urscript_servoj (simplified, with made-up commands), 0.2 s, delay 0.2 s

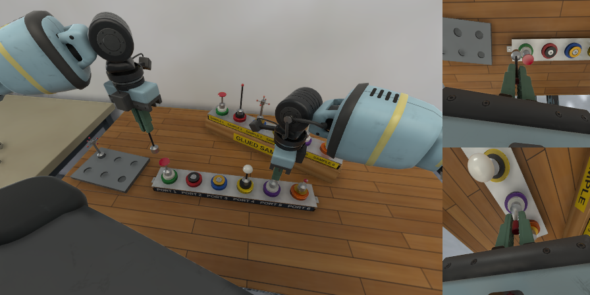R joints 116 7 -100 81 -84 82 161, 501 14 112, 0 -1 -100, 100 2 0, 10. L joints 124 70 -90 113 99 -99 46, 424 368 220, 0 -1 -100, 3 -100 1, 6. Torso joints 452. Base. Head 24 45. Camera 161 33 519, 65 29 -71, 41 -91 0
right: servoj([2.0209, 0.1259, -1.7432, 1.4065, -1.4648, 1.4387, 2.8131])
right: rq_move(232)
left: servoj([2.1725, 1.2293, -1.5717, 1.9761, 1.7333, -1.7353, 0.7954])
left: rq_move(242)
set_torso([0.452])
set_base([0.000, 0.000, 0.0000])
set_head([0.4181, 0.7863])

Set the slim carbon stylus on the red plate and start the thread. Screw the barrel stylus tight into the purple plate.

right: servoj([2.0132, 0.1311, -1.7297, 1.4126, -1.4782, 1.4441, 2.4100])
right: rq_move(204)
left: servoj([2.1941, 1.0170, -1.6127, 2.0091, 1.7716, -1.6652, 1.3032])
left: rq_move(255)
set_base([0.000, 0.000, -0.0003])
